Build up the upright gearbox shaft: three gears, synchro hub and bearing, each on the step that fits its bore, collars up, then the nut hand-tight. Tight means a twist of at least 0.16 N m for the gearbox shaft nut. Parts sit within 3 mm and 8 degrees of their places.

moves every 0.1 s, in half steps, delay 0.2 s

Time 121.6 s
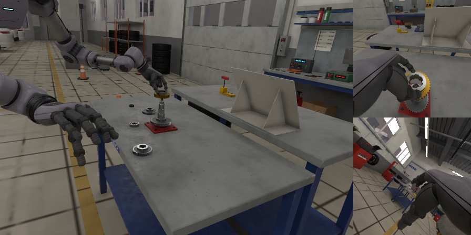C520 R469558351559570460563429468096t515488623i526605624m505606625r484606622l460602603e344555377 L490571540540586467447493416032t514486625i523424626m505455563r488457556l472460551e376531548

hold
L502496501
hold
hold
L501500502
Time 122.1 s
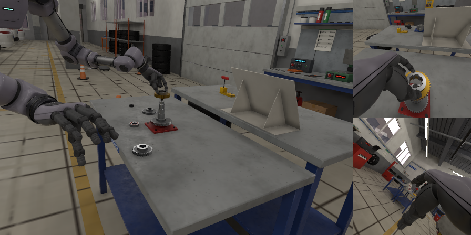C520 R469558351559570460563429468096t515488623i526605624m505606625r484606622l460602603e344555377 L490571540540586467447493416032t514486625i523424626m505455563r488457556l472460551e376531547

L503504503500502500500
L502512501
L502520501
L500526500
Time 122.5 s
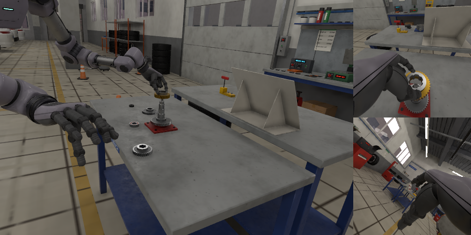C520 R469558351559570460563429468096t515488623i526605624m505606625r484606622l460602603e344555377 L490572540540586467447493416032t514486625i523424626m505455563r488457556l472460551e376532547

L499528502
L499526502
L501526502
L502524501
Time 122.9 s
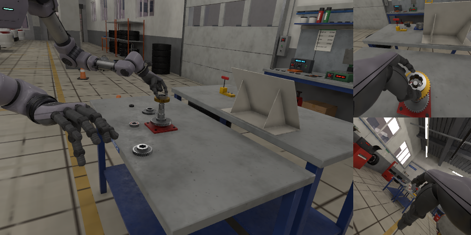C520 R469558351559570460563429468096t515488623i526605624m505606625r484606622l460602603e344555377 L491577540539586467446492416032t514486625i523424626m505455563r488457556l472460551e376535543

L502526501
L500526500
L499528502
L499526502
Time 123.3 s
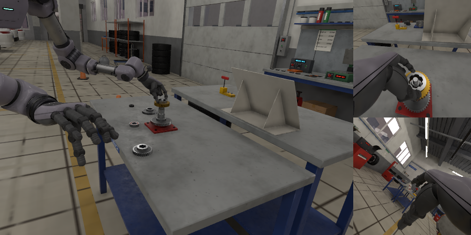C520 R469558351559570460563429468096t515488623i526605624m505606625r484606622l460602603e344555377 L491584540539586467446493416032t514486625i523424626m505455563r488457556l472460551e376538539

L500524500
L500520500t508464490
L501518502
L501514502
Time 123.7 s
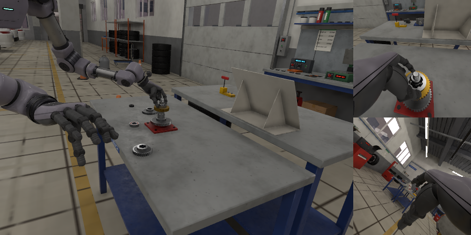C520 R469558351559570460563429468096t515488623i526605624m505606625r484606622l460602603e344555377 L491590540539586467446493416032t514486625i523424626m505455563r488457556l472460551e376541536

L500512500
L500512500
L501512502
L501514502
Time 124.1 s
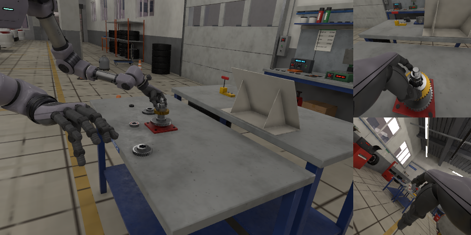C520 R469558351559570460563429468096t515488623i526605624m505606625r484606622l460602603e344555377 L490594540539586467446493416032t516486625i523424626m505455563r488457556l472460551e376542533

L502516501
L502520501
L502518501
L502512501
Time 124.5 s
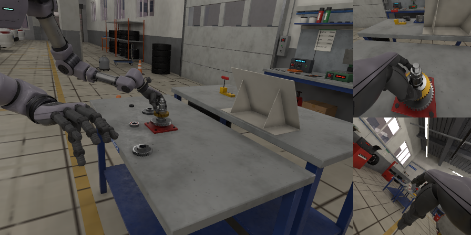C520 R469558351559570460563429468096t515488623i526605624m505606625r484606622l460602603e344555377 L490597540539586467446492416032t516486625i523424626m505455563r488457556l472460551e377543531

L502508501
hold
hold
L502502501t505472494i498526492
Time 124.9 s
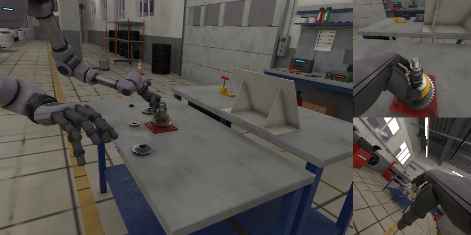C520 R469558351559570460563429468096t515488623i526605624m505606625r484606622l460602603e344555377 L490601540539586467446493416032t515486625i523424626m505455563r488457556l472460551e377544529

L502500501t501490499i499509498
L502498501t500501500i500499500
hold
L500496500t501500500i500499500
L499496502t501500500i500499500
L496490507499498502500t501502500i500497500
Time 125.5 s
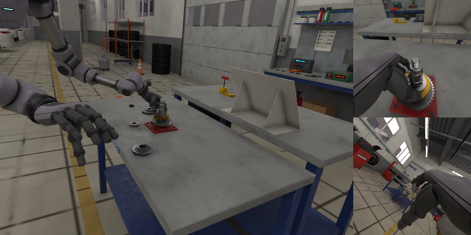C520 R469558351559570460563429468096t515488623i526605624m505606625r484606622l460602603e344555377 L491601540540586467446493416035t514489624i523423626m505455563r488457556l472460551e377544529

L492486516499494502500t501505500i501494500m500501503r500501503l500501502
L482488537499488502500t501506500i501491500m500501506r500502506l501502505
L471494557498482501500t500507500i501490500m500500507r500503507l501502506
L461502579498478499500t500503500i501494500m500500506r500501506l500502505
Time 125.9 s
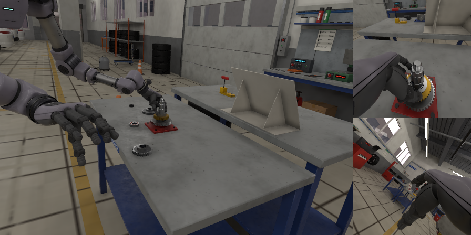C520 R470558351559570460563429468096t515488623i526605624m505606625r484606622l460602603e344555377 L490599541540586468448492415039t515491625i523420626m505455563r488458556l472460551e376543531

L454508591498474499500m500500506r500500504l500500504
L450512599498470499500r500500503
L447512600499470498500l500500502
L448510598501472496500
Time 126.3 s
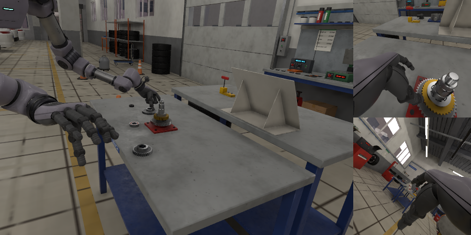C520 R469558351559570460563429468096t515488623i526605624m505606625r484606622l460602603e344555377 L484599554543586472459491409049t515497625i524411626m505456570r489460564l473463557e372537541

L448508598501472496500
L451508595501474496500
L454508589501476496500
L457508578501480496500
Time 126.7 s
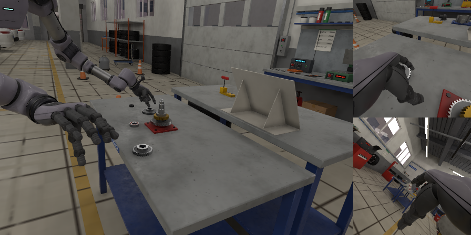C520 R469558351559570460563429468096t515488623i526605624m505606625r484606622l460602603e344555377 L472601578551584482481491402048t515497624i524411626m505456574r489460566l473463560e367529550

L465508565502482494500
L472512553501486496500
L477516540503490497500
L487516526502492499500
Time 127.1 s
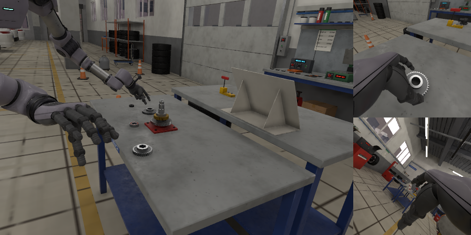C520 R469558351559570460563429468096t515488623i526605624m505606625r484606622l460602603e344555377 L464602595556583491496491400048t515497624i524411626m505456574r489460566l473463560e366525554

L493516511
L499510502
hold
hold
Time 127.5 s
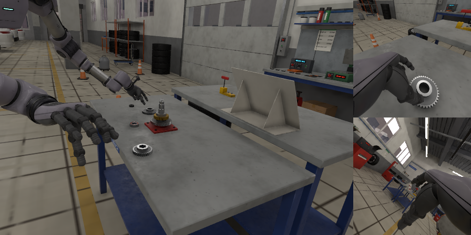C520 R469558351559570460563429468096t515488623i526605624m505606625r484606622l460602603e344555377 L461606601557582494501492400048t515497625i524411626m505456574r489460566l473463560e366526552

hold
L509500496t500499500i500502500
L518502492t500496500i500505500
L528508487
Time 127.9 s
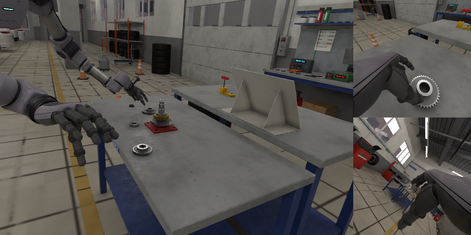C520 R469558351559570460563429468096t515488623i526605624m505606625r484606622l460602603e344555377 L460606601557582495501493400048t515497625i524411626m505456574r489460566l473463560e367527552

L531514485t500496500i500505500
L524524488t500497500i500505500
L514532493t500497500i500505500
L505534497t500497500i500505500
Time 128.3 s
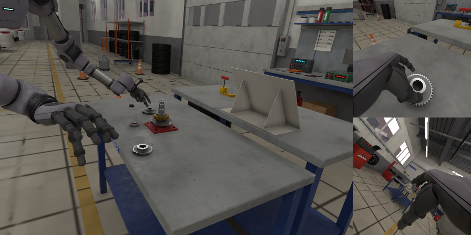C520 R469558351559570460563429468096t515488623i526605624m505606625r484606622l460602603e344555377 L466608598557582495501493400041t515493624i524417626m505456574r489460566l473463560e371531548

L502532499i500505500
L500524500t500497500i500505500
L500516500t500497500i500505500
Lt500496500i500500499
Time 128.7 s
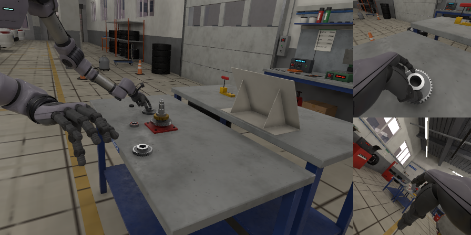C520 R469558351559570460563429468096t515488623i526605624m505606625r484606622l460602603e344555377 L467615598557582495501493400036t515490624i523422626m505456574r489460566l473463560e376536542

L499504498498500499500t499496500i500499500
Lt499496500
Lt499496500
L499504498500500500500t500495500
